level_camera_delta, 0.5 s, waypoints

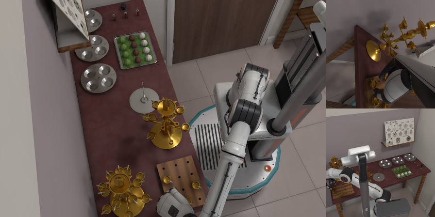R 44 1293 251, 18 91 38, -86 -3 50, 21, tips 22 37 177, 22 97 178, 9 62 105, -14 57 94, -31 55 85. Base. Camera 1358, 0 88 47, 100 0 0

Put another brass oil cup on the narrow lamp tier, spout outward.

R499523501499499500500t500500500i501499500m500500500l500500500
